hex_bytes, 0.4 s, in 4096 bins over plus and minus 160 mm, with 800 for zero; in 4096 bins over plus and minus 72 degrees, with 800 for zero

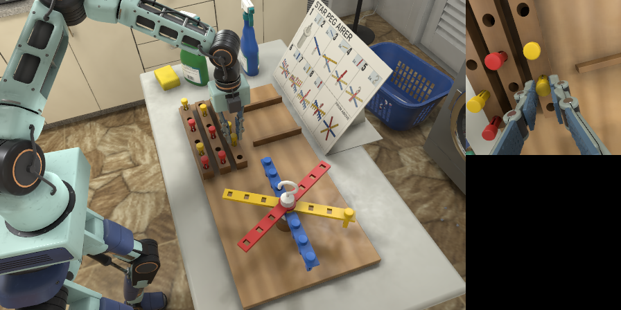R -57 751 718, -1 100 0, 95 1 30, 20. Base. Camera 843, -6 76 65, 100 8 0

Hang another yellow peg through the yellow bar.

8007FE77F800800800FFF800800800
